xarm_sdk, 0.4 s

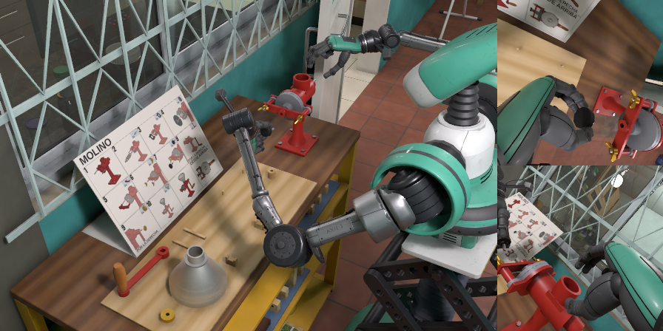R 517 -178 284, 46 39 -80, 61 52 60, 50, tips 15 15 124, 24 79 125, 6 80 125, -10 40 66, -21 39 59. L 536 72 184, -13 -95 -28, -49 -19 85, 28, tips 15 -23 124, 24 -67 125, 7 -66 125, -10 -43 56, -22 -42 51. Base. Camera -166 1081 1024, 47 -63 -62, -80 -60 0
right.set_servo_cartesian([516.6, -177.8, 284.0, 142.8, 0.1, 130.4])
right.set_gripper_position(441)
right.move_thumb(15.1, 14.5, 123.9)
right.move_index(23.6, 79.0, 125.1)
right.move_middle(6.2, 79.6, 124.8)
right.move_ring(-9.9, 40.3, 66.4)
right.move_little(-21.3, 39.2, 59.2)
left.set_servo_cartesian([535.7, 72.3, 184.4, 108.3, -26.0, -16.2])
left.set_gripper_position(249)
left.move_thumb(15.1, -23.4, 124.2)
left.move_index(24.3, -66.7, 125.4)
left.move_middle(6.7, -66.5, 124.6)
left.move_ring(-10.3, -42.7, 55.9)
left.move_little(-21.8, -41.9, 50.9)
base.move(0.0, 0.0, 0.0)

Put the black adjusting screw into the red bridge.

right.set_servo_cartesian([516.5, -177.7, 283.9, 142.8, 0.1, 130.4])
right.set_gripper_position(443)
right.move_thumb(15.3, 14.2, 124.0)
right.move_index(23.6, 79.3, 125.1)
right.move_middle(6.2, 79.8, 124.9)
right.move_ring(-9.9, 40.4, 66.6)
right.move_little(-21.1, 39.2, 59.0)
left.set_servo_cartesian([537.1, 52.7, 188.9, 96.1, -16.5, -0.7])
left.set_gripper_position(118)
left.move_thumb(17.2, -43.4, 119.1)
left.move_index(22.6, -55.9, 122.5)
left.move_middle(6.3, -58.5, 121.7)
left.move_ring(-10.5, -43.0, 55.7)
left.move_little(-21.3, -41.6, 51.3)
